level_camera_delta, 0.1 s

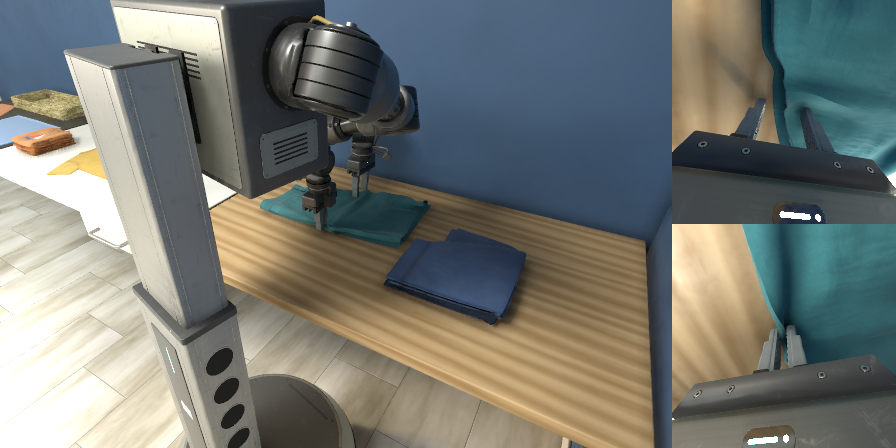R -50 640 1027, 3 100 4, 52 -5 85, 10. L 74 639 1242, -4 100 -7, -53 -8 -85, 50. Base. Camera 1460, -1 53 85, 100 1 0

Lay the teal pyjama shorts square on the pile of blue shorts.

R500500500500500500497 L500505500 B500500500
